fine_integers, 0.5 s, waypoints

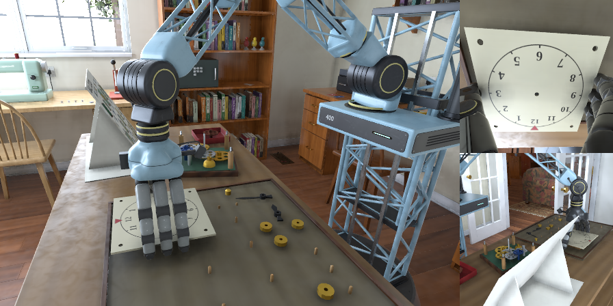R 805 135 34, 1 4 -100, 14 99 4, 152, tips 0 -105 167, 30 104 169, 0 104 169, -30 104 168. Base. Camera 912 663 396, -42 -83 -38, -89 45 2
80537,13538,3431,2131,31304,590,15230,0,-10522,16694,3034,10445,16869,0,10419,16855,-3034,10432,16841,0,0,0

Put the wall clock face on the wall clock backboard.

80547,13556,4516,2138,31301,594,15230,0,-8973,17443,3034,9688,17249,0,9610,17259,-3034,9731,17185,-1,-2,-3
